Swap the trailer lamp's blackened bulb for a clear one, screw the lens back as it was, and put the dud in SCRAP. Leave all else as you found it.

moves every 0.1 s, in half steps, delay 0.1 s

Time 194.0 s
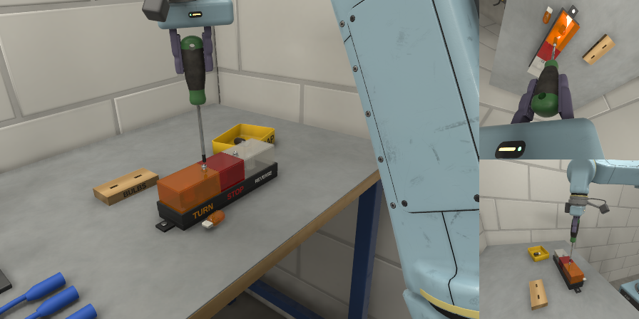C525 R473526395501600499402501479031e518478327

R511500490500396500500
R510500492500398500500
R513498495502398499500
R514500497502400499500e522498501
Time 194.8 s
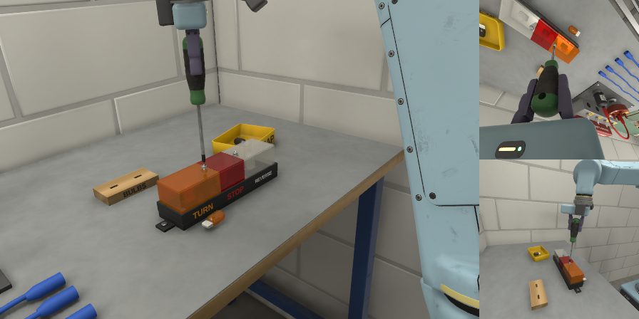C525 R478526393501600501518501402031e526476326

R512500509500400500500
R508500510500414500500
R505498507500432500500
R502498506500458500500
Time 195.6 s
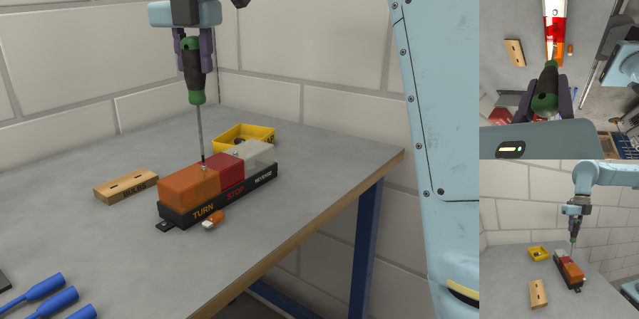C525 R480526395500600501588501452031e529477328

R500502500500502500500
R499508498500504500500
R499510498500504500500
R499510498500508500500
R499508496500526500500
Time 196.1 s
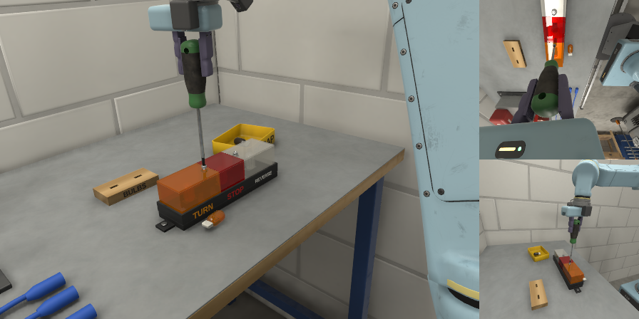C525 R480528395500600501587501450031e529477328

R496506495500550500500
R494506494498574501500
R491506493500592500500
R488506491500602500500
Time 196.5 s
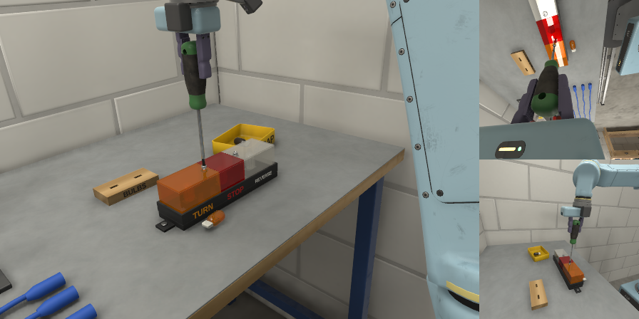C525 R480528394500600501565501424031e528477327

R487506494500600500500
R487506498500600500500
R485506501500602500500
R486506503500602500500
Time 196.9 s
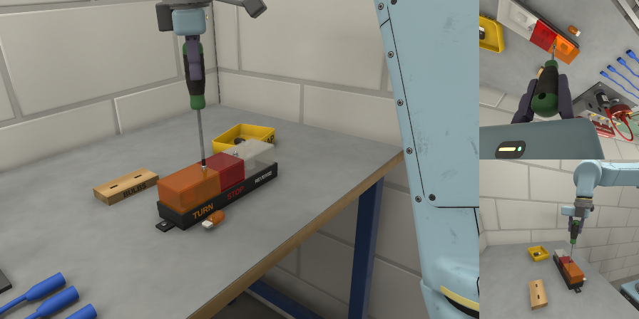C525 R477528392501600501496501400031e524476325

R487506507501604502500
R488506508500604500500
R489506512500606500500
R492506513500604500500
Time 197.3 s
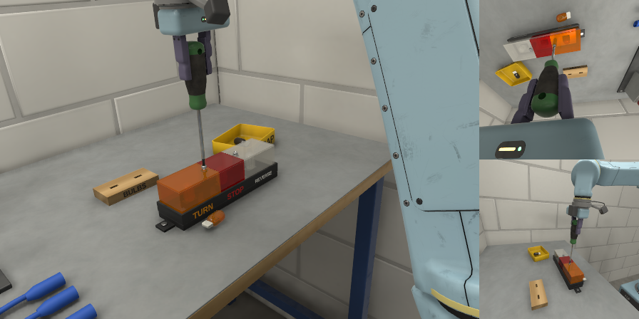C525 R474528393501600500427500431031e520477325

R495506515500606500500
R497506516500606500500e489506510
R501506515500608500500
R503506516500610500500
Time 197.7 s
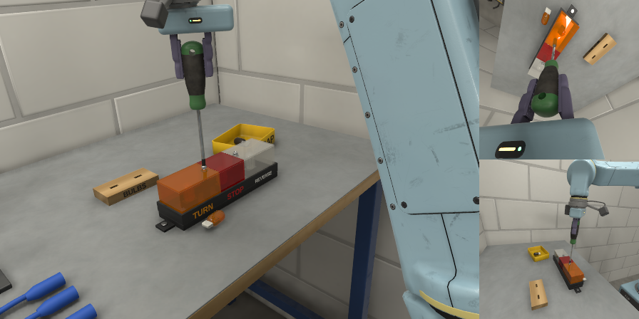C525 R472528396500600499400500502031e517479327

R505506515497610499500
R507506514498612501500
R510506511500612500500
R512506509497612499500
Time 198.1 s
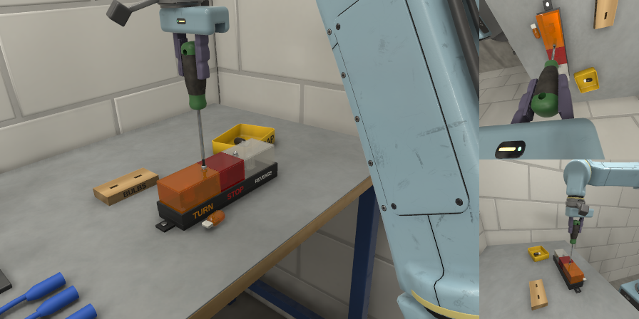C525 R474528399499600499433500574031e515479327

R513506508498612501500
R516506503498610501500
R515506499498604501500
R512506498497588499500
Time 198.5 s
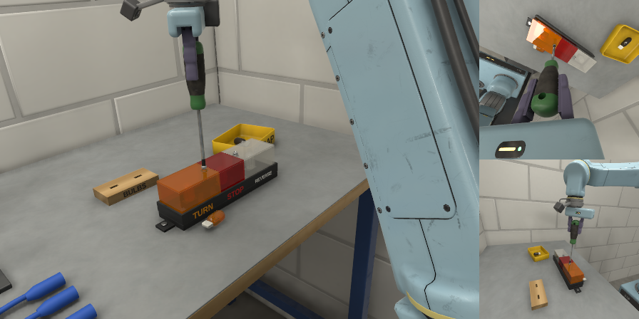C525 R476528400499600500508500600031e512479326

R508504497497564499500
R504496499497536499500
R502488499500508500500
R497488499500478500500
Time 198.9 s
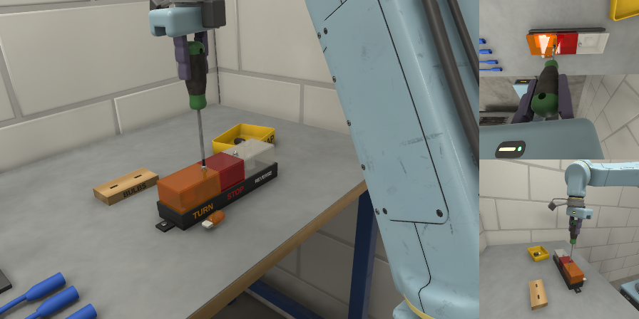C525 R478528400499600500554500584031e511479324

R494492500500452500500
R488498502499426498500
R485500501500406500500
R487500498500396500500e513502512
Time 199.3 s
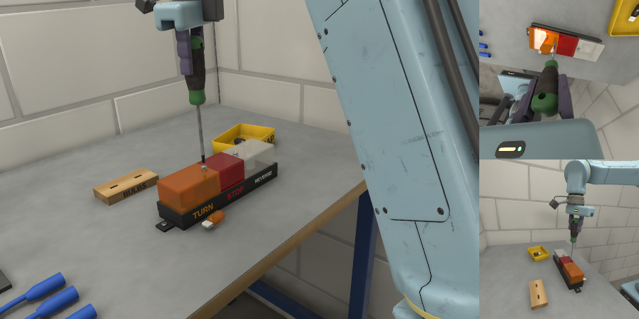C525 R477526400499600500523500597031e512479326

R488500496500396500500e515502512
R489500493502394499500
R488500491501392497500
R492498488499390498500
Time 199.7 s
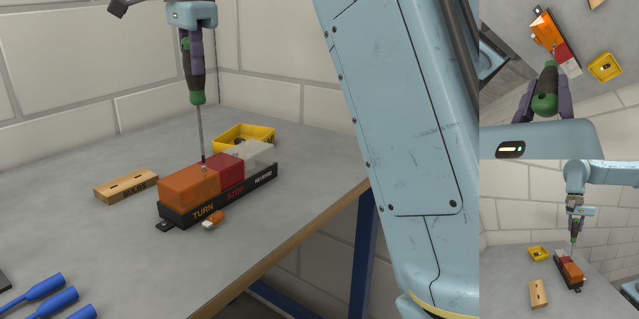C525 R474526399499600499447500585031e514480328

R493500487499392498500
R497500484500392500500
R499500485500392500500
R504500486500392500500
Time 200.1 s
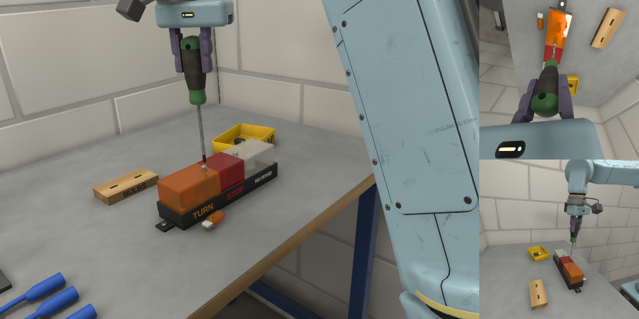C525 R473526396500600499402501520031e516479327

R506500487502394499500
R508498487502394499500
R509500490499396498500
R512500492499400498500
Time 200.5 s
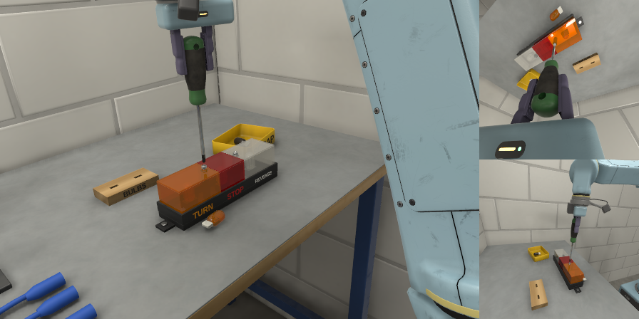C525 R474526393501600500418501443031e520477326

R513500495500400500500
R513498495500398500500e523496500
R513500500500400500500
R514500504500400500500
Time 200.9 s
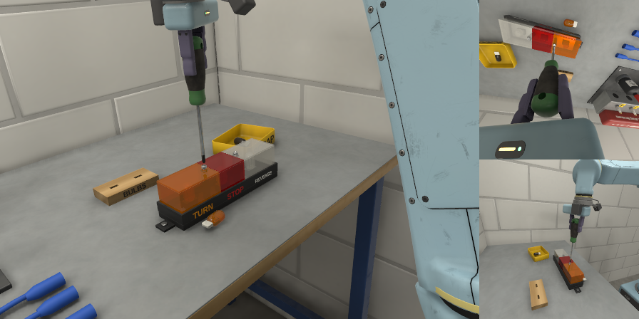C525 R476526392501600500480500402031e524477325

R512500504502398499500
R511500507500398500500
R510498509500400500500
R508500510500414500500
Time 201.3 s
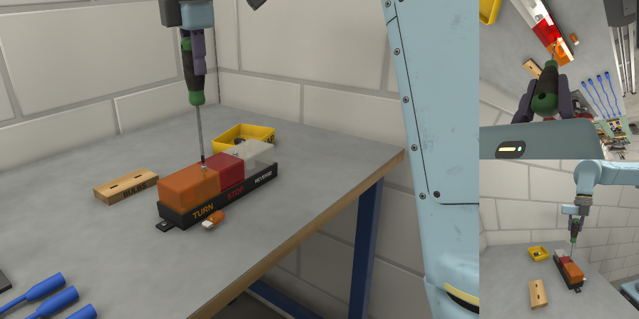C525 R479526393501600501553501415031e527476326

R506500506500434500500
R504500505500460500500
R501500502500484500500
hold
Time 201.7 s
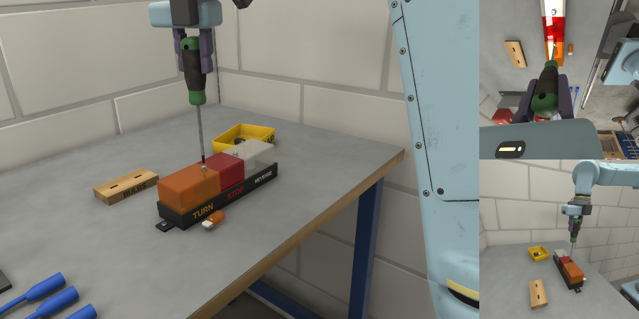C525 R480526395500600501587501451031e529477328

hold
hold
R500502500500502500500
R500506500500504500500
R500510500500506500500
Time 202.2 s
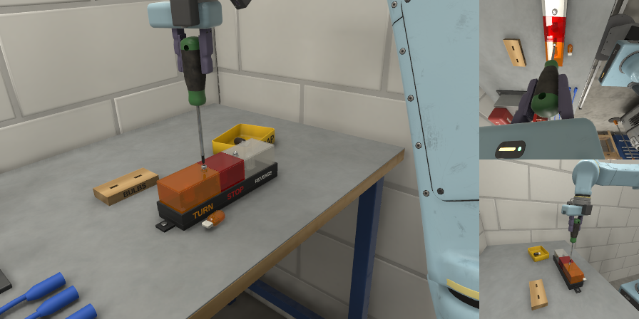C525 R480526395500600501588501452031e529477328

R500512500500508500500
R497508497500526500500
R496506495500550500500
R493506492500574500500
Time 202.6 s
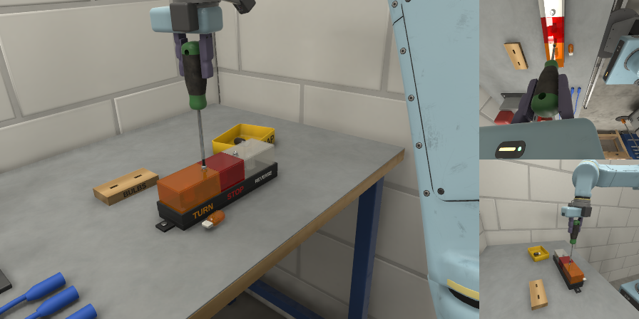C525 R480528394500600501582501443031e528477328

R491506493501592502500
R487506494500598500500
R486506496500602500500
R487506498501602502500
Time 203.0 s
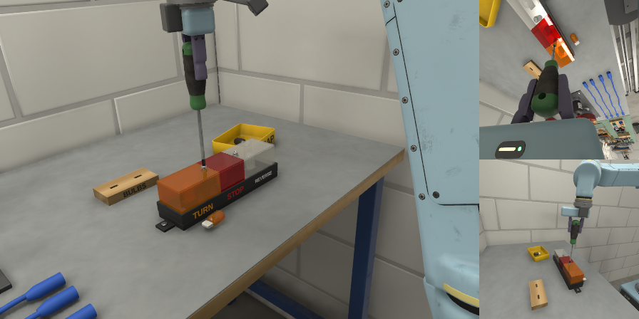C525 R478528393501600501533500406031e526476325

R487506500501604502500
R486506503500602500500
R487506507500604500500e488506508
R488506508500606500500
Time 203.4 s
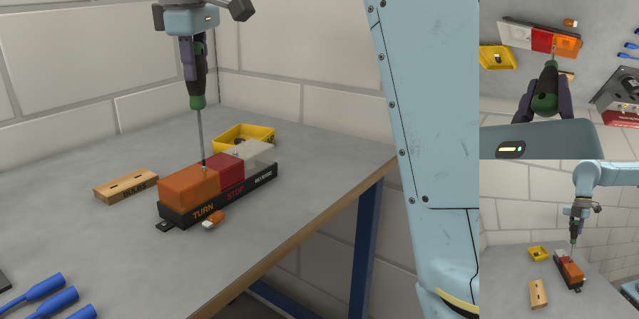C525 R475528392501600500459501409031e522477325

R489506512500606500500
R492506513500604500500
R495506515500608500500
R497506516500608500500
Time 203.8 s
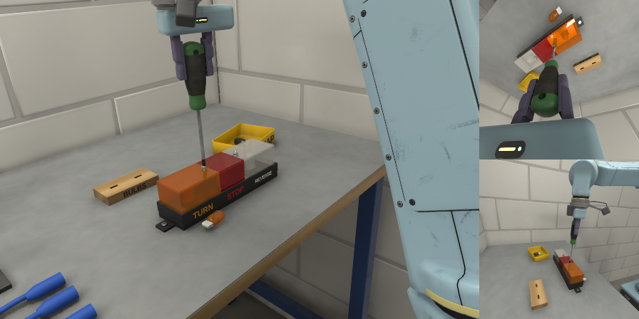C525 R473528394501600499407500463031e519478326

R499506515500606500500
R503506516500610500500
R505506515500612500500
R507506514498612501500
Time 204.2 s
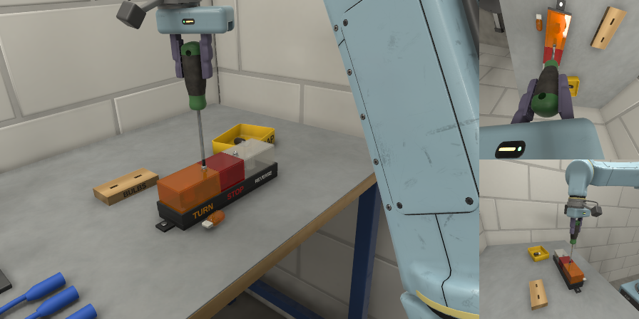C525 R473528397500600500409500541031e516479327

R511506513498612501500
R512506511497610499500
R513506506499612498500
R514506504500608500500
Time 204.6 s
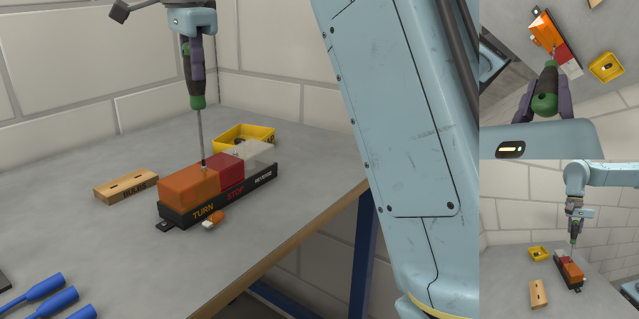C525 R475528400499600499469500595031e513480327

R515506501498604501500
R513506500498588501500
R508504497499566498500e502498495
R504496499499536498500e504498499
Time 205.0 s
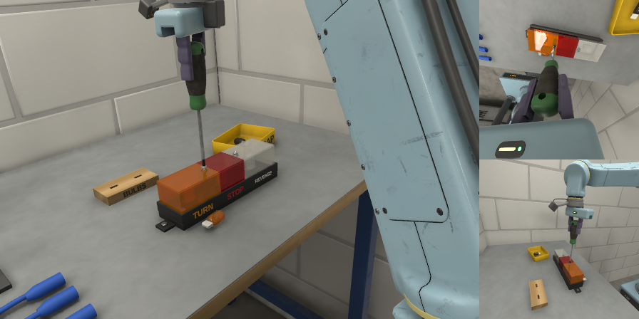C525 R478528400499600500541500591031e511479325

R502488499498508501500
R498486501500478500500
R494492502500452500500
R488498502500424500500
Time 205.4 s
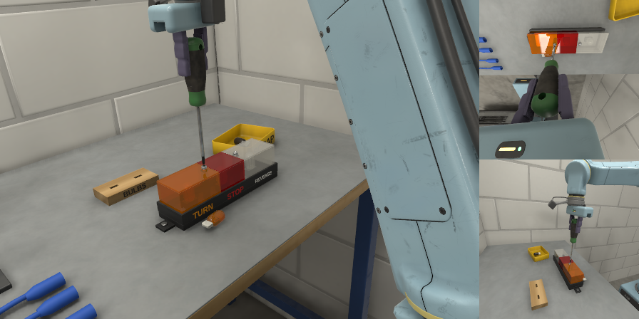C525 R478526400499600500549500587031e512479325

R487498500500404500500
R487500498500398500500
R486502496500396500500
R487500492501392497500
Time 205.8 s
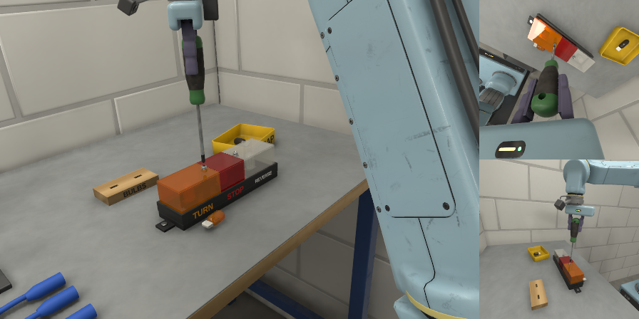C525 R475526400499600499485501599031e513480327

R490500489501390497500
R492500488500392500500
R493500487500390500500
R497500486500390500500
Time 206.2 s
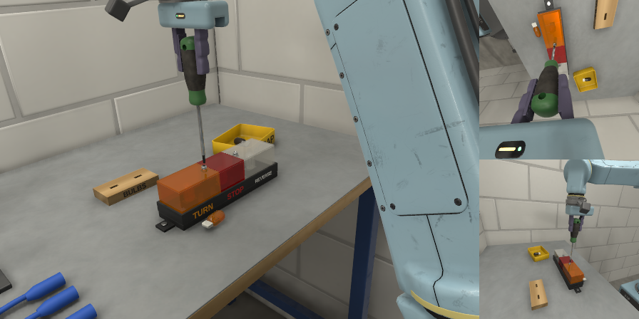C525 R473526398500600499418500557031e515479328

R501498485499392498500
R504498486501394497500
R504500486500396500500
R506500487500396500500e524494496
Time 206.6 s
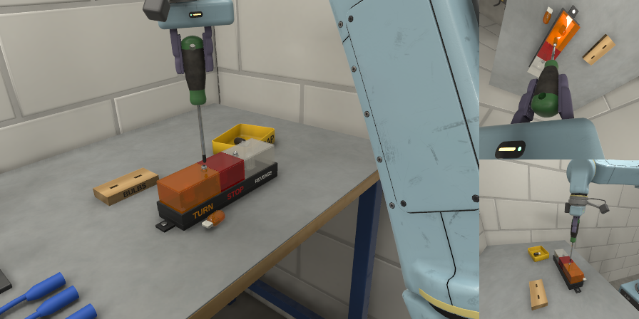C525 R473526395501600499402501480031e517478327

R509500490500396500500
R512500492500398500500
R513500493502398499500
R514500497502400499500
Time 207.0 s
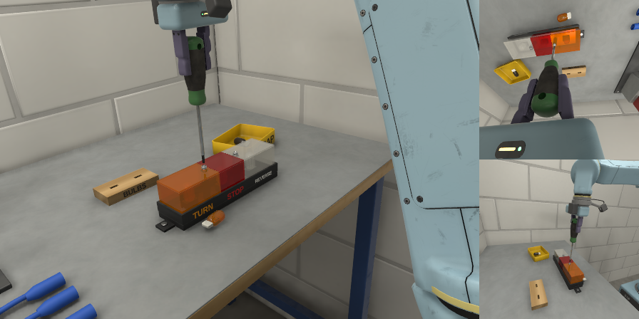C525 R475526393501600500445500417031e522477326

R515498499500400500500
R514500504499400498500
R512500504500398500500
R511500507500398500500
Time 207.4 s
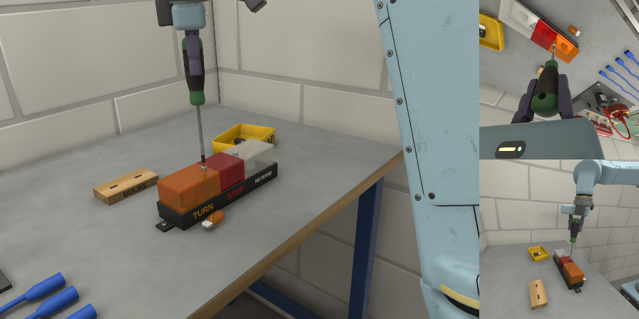C525 R478526393501600501516501401031e525476325

R512500509500400500500
R508500510500414500500
R505498509500432500500
R502498506500458500500
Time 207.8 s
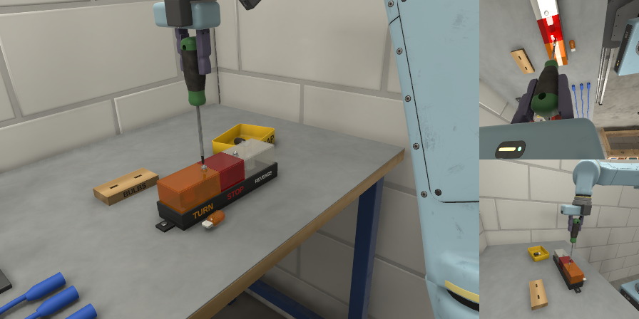C525 R480526394500600501577501437031e528477327

hold
R500500500500498500500
hold
hold
R499504498500502500500
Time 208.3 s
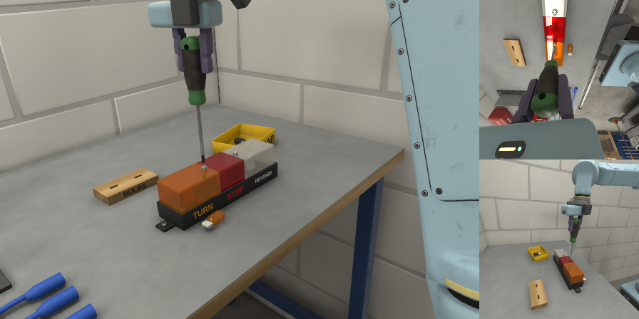C525 R480526395500600501588501452031e528477328

R499508498500504500500
R499512498500504500500
R500512500500508500500
R499508496500526500500e503502501
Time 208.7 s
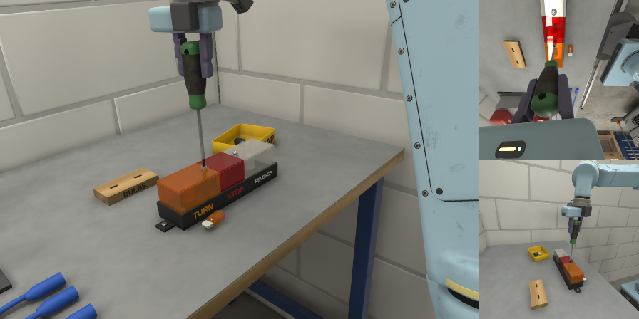C525 R480528395500600501587500450031e528477328

R496506495500550500500
R494506494498576501500
R491506493500592500500
R489506493500600500500
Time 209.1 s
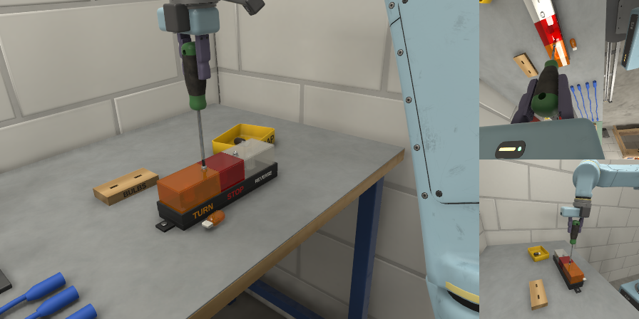C525 R479528393500600501557500418031e528477327

R487506494500600500500
R487506498500600500500
R487506500500600500500
R486506503500602500500
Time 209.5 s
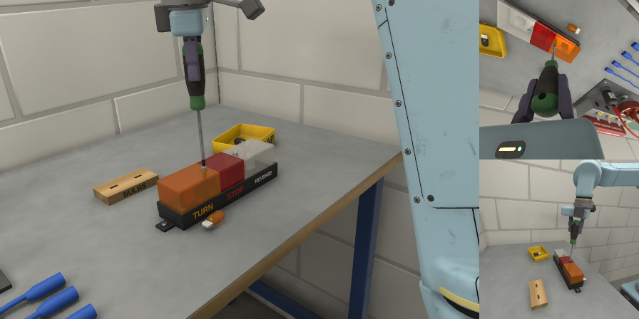C525 R477528392501600501487501401031e524477325

R487506507500604500500
R488506508500604500500
R489506510500606500500
R491506512500608500500
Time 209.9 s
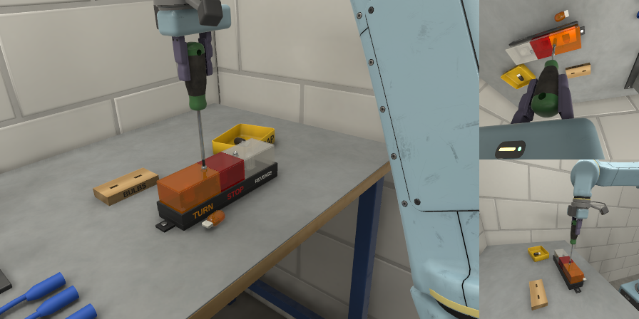C525 R474528393501600500421501438031e521477325

R495506515498606501500
R497506516498606501500
R499506515498606501500
R503506514500610500500
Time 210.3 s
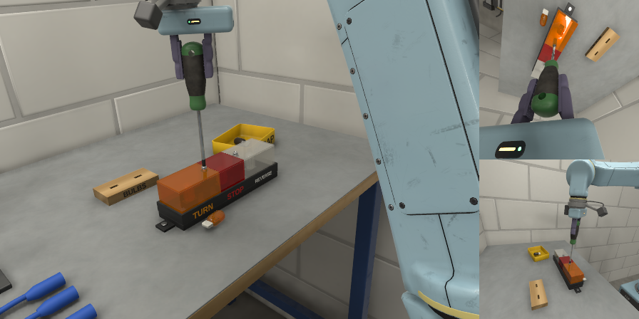C525 R473528396500600499401500512031e517479327

R505506515500612500500e492504507
R507506514498612501500
R511506513498612501500
R512506509497612499500
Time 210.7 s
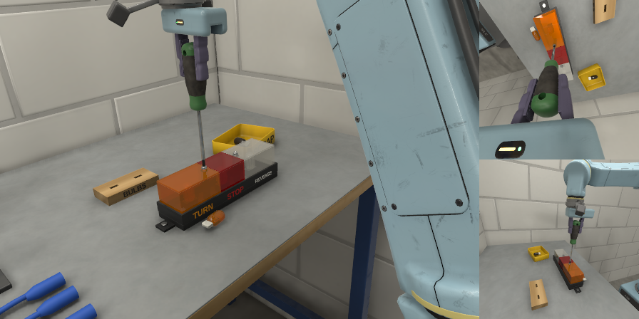C525 R474528399499600500441500581031e515479327

R513506506498612501500
R514506504498608501500
R513506502498604501500
R510506499498586501500
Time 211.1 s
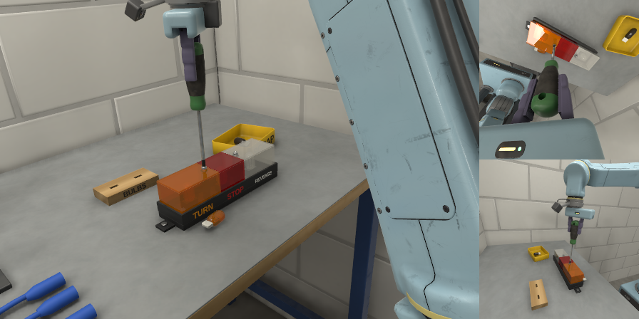C525 R477528400499600500518500598031e513479326

R508504497500566500500
R504496499499536498500
R502488499498510501500
R498486501500478500500
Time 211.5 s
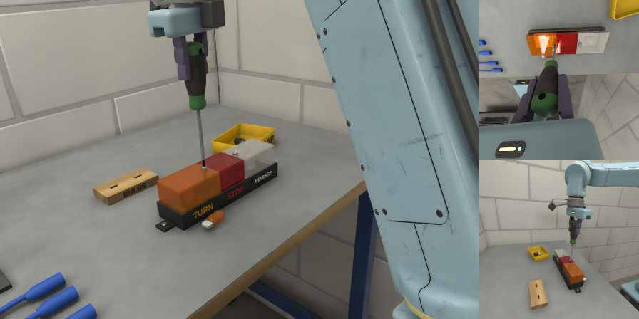C525 R478528400499600500554500584031e511479324

R494492502500452500500
R488500502500424500500
R487500500500406500500
R486500496500396500500
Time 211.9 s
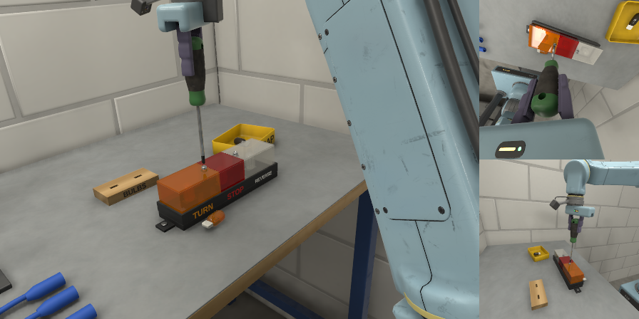C525 R476526400499600500515500599031e512479326

R486500496499394498500
R487500494501394497500
R488500489500392500500
R493498487500390500500
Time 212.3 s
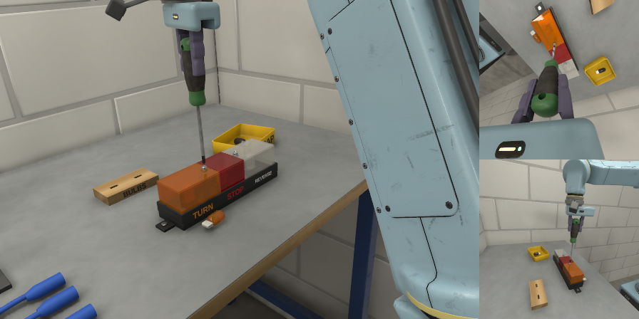C525 R474526399500600499440501580031e513480327

R495500487500388500500e519496500
R497500484500392500500e521494499
R501500485500392500500
R504500486502392499500
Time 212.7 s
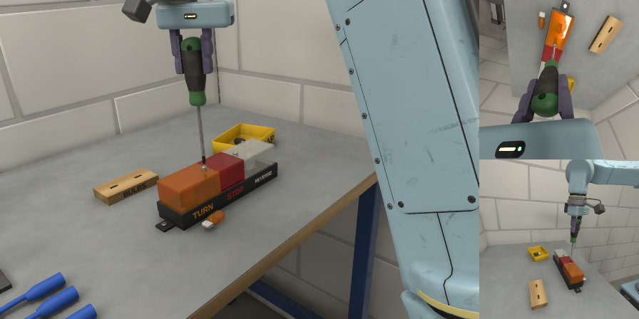C525 R473526396500600499400500509031e517479327

R504500488502396499500
R506498487501394497500
R509500490499396498500
R512500492500398500500
